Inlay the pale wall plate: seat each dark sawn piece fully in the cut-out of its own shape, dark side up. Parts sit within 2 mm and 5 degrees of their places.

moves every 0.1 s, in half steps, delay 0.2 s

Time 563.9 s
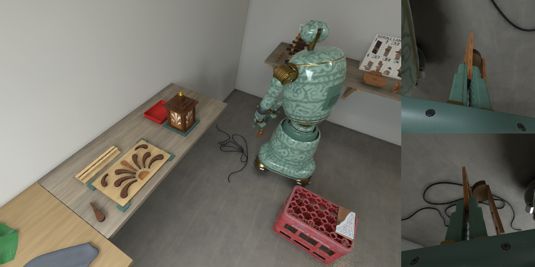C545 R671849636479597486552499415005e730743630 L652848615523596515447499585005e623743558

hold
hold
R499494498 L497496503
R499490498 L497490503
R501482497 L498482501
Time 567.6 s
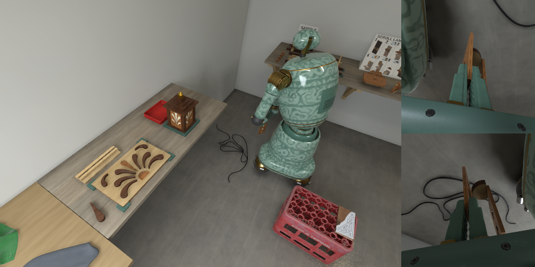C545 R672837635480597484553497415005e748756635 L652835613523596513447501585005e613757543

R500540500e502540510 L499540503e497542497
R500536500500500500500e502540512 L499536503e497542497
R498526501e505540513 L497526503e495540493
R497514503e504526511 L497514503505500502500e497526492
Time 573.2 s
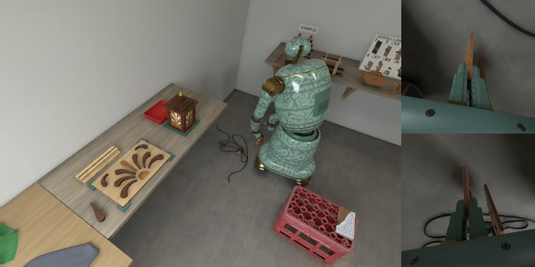C545 R674885632477597490531497405005e729775632 L651884616524597510468498595005e621774570

R475474477501524497500 L473474491503522501500
R473474480500522500500 L471474491503522501500
R476476481500520500500 L473476491501520502500
R479480482499518498500 L478480491501518502500
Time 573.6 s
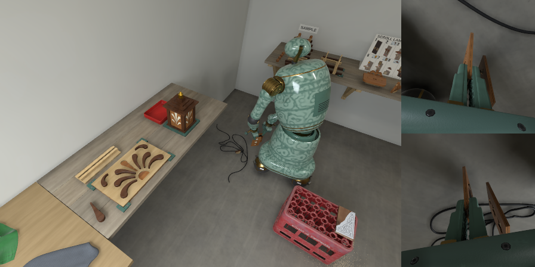C545 R669880628478597493515497401005e730775625 L645879614524597508483496599005e613773564

R485484488499514498500 L483486494501514502500
R490490491500508500500 L489490498501510502500
R496494495500504500500
hold
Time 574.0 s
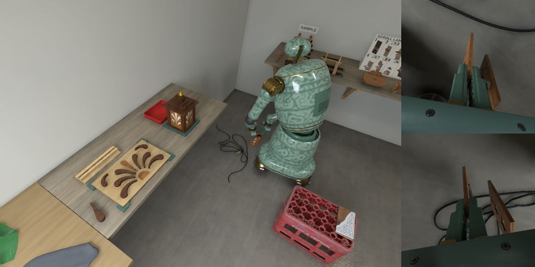C545 R665877625478597496504496400005e729774619 L641875613523597505495496600005e606772561

L500498500
R500500500
hold
B500501501
B503508508
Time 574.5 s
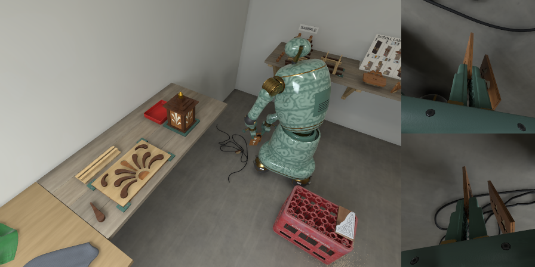C545 R665876624478597496503496400005e729774618 L640875613523597505497496600005e606772561

B508520521
B514534535
B517543545
B518547550
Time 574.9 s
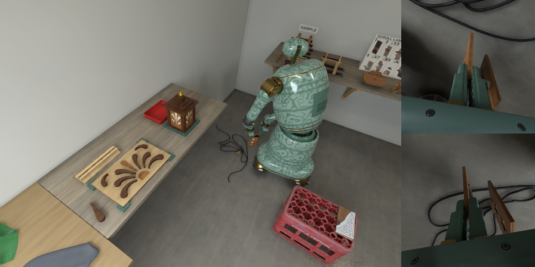C545 R656876621478597495507496400005e724774618 L632875609522597506493496600005e602772557

B517546548
B515539541
B510527528
B505513513
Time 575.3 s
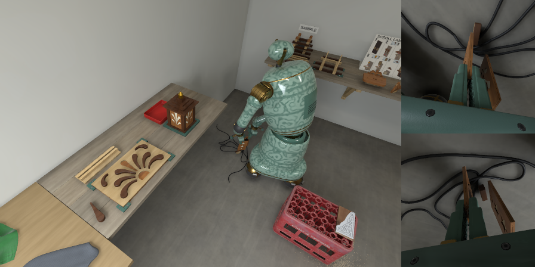C545 R627876609479597492521496402005e695774615 L605875593522597509479496598005e582772538

hold
hold
hold
hold
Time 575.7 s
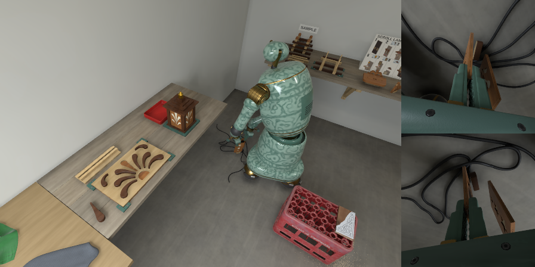C545 R620876605479597491524496403005e684774612 L599875588521597510475496597005e575772530

R498502501499498498500 L501502502
R496504501501498496500 L499506503500498500500
R492506503502496493500 L498508505503496501500
R491506503501494491500 L496510506503494501500
R491508505500494489500 L498514507503494501500
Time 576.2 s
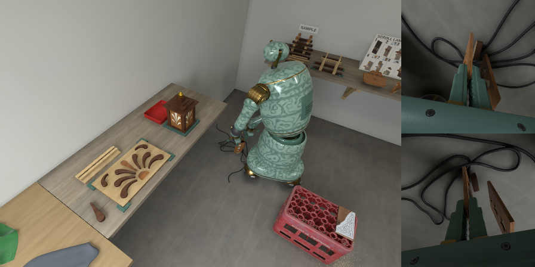C545 R620877605481598491525496403005e683774613 L599875588521597510475496597005e576772531

R491510503501494491500 L496516506503494501500
R496518501 L498520505
R497524499 L499524503
R500528500 L500528500
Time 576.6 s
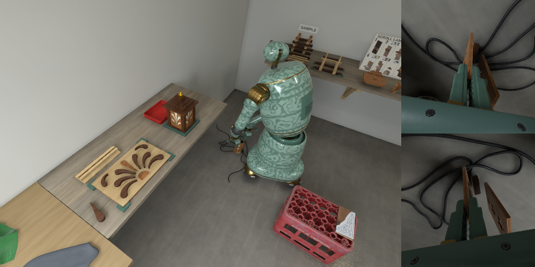C545 R618879605488599491529495404005e676774614 L598879590520597513471494595005e578772533

R500526500 L500528500
R501522497 L501524502
R501518497 L499518503
R501512497 L499512503
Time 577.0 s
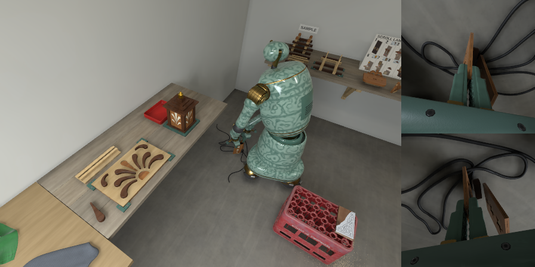C545 R618885605488599491529495404005e668774615 L598884590520597513470493595005e581773539

R501508497 L499508503
R502504495 L499504503
R501502496 L499502504
R501500496 L499500504
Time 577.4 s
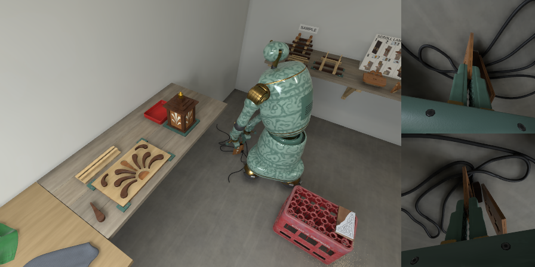C545 R618888605488599491529495404005e663773615 L598888591520597513471493595005e584773545

R501500496 L499498504
R502500495 L498498505
R502498495 L498498505
R502498495 L499498504
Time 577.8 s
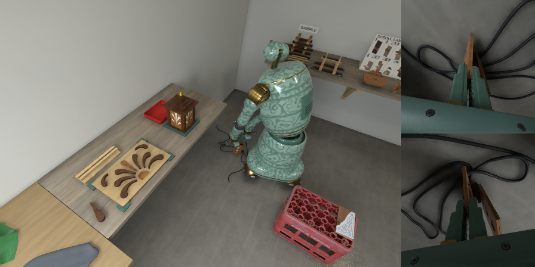C545 R618889604488599491529495404005e662772614 L597888592520597513470493595005e585772546

R502498495 L499500504
R502500495497500499500 L498500505
hold
hold
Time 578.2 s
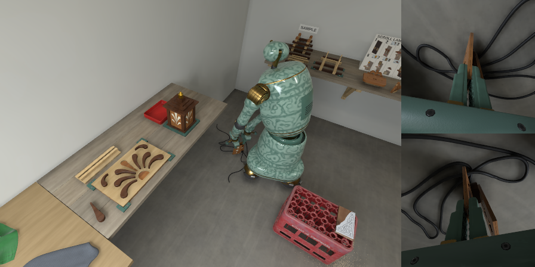C545 R618888603488599492529496404005e662773614 L597888592520597512471494595005e585772548

hold
hold
R501496496 L499498503
R501494496 L499494504
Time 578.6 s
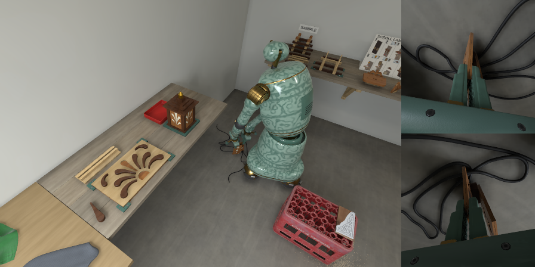C545 R618889603488599492528496404005e662772614 L597888592520597512471495596005e585772548

R502490495 L499490504
R502484495 L499486504
R502480495 L499480504
R501476496 L499476503
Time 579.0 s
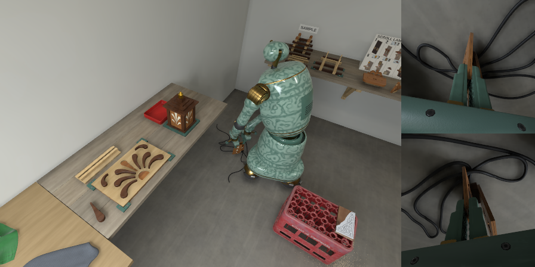C545 R618887603488599492528496404005e664773613 L597887592520597511471495596005e584772547

R501474497 L499472504
R503474497 L499472503
R502474495 L501474504
R501474496 L499474503
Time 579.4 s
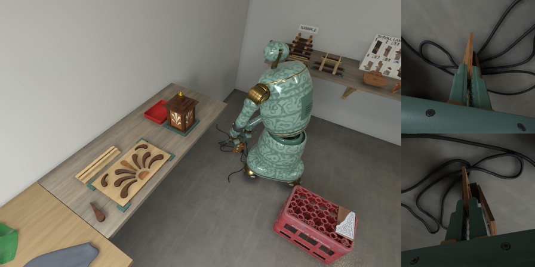C545 R618882603488599492528496404005e671774612 L597882592520597511471495596005e580773540

R501474496 L499472504
R501474497 L499474504
R503478497 L499478504
R501482496 L499482503
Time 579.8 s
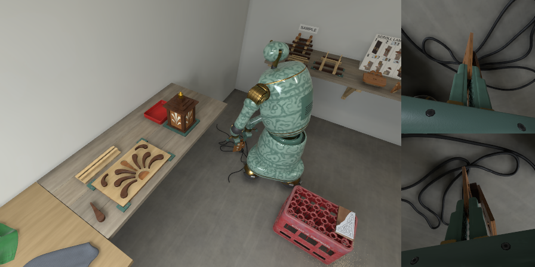C545 R618877603489599492528496404005e677774611 L597876592520597511471495596005e577772535

R501488496 L501486502
R501492496 L499490503
hold
hold
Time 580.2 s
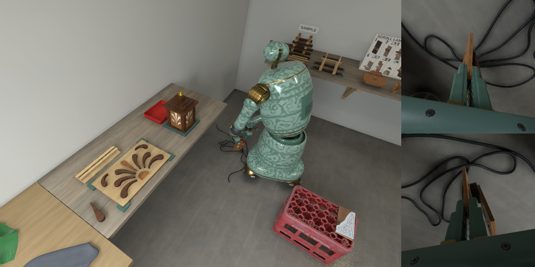C545 R618874603489599492528496404005e680774610 L597873592520597511471495596005e576772532

L501498504
hold
R501498497 L499496504
R499490498e501492502 L498488505e497490499
R497476499e499478496 L496476508e501476497
R497460499498498501500e498464490 L496460508e509464497
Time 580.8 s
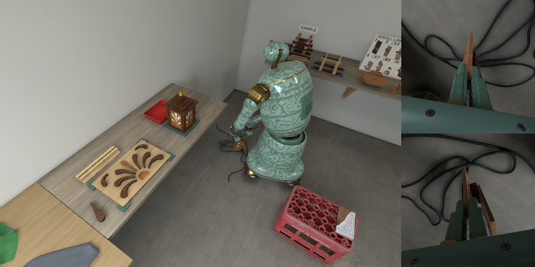C545 R618873603488599492529496404005e681774610 L597873592520597511471495596005e575772532

R499450498e503458486 L498448505504498501500e511456490
R499444496e507456485 L499442504e508454486
R501450496e504458488 L499448504e507454491
R501456496e499458492 L501456504e511456496
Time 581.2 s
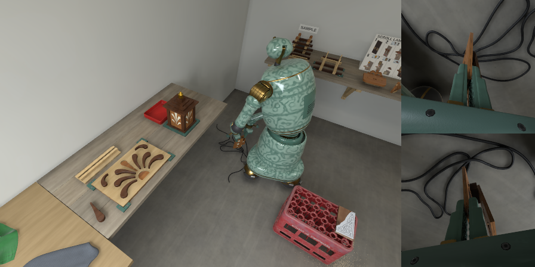C545 R618864604488599493529497404005e681768608 L596864593520597512471494596005e576765531

R502460495e498458494 L503460503504498501500e514456497
R502460495e498456494 L501460502e514456497
R502458493e500456494 L501458502e514456497
R502458493e497456492 L501458502e515456499
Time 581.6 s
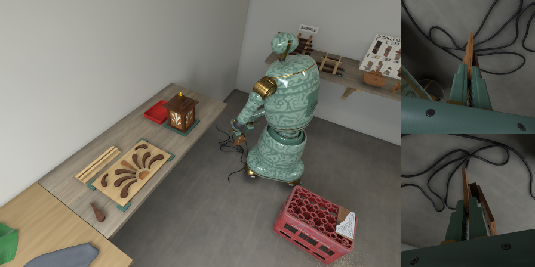C545 R618855604488599493529497404005e682759606 L596854593520597512471494596005e578756530

R504458492e497456492 L503458501e516456498
R504460492e495456493 L504460501e519456499
R504468492e488454496 L504470499502498499500e524456508
R505484492495500498500e487468498 L504484499e522470509
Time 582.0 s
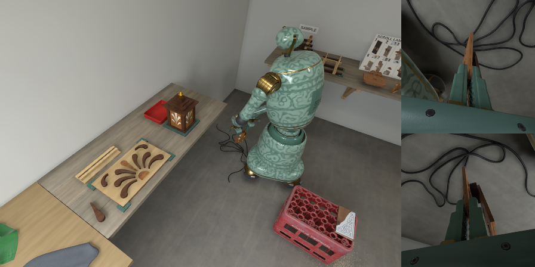C545 R618846604488599493529497404005e682749604 L596846593520597512471494596005e581746531

R504496492e491488499 L504496501
hold
R501500496496498499500
hold
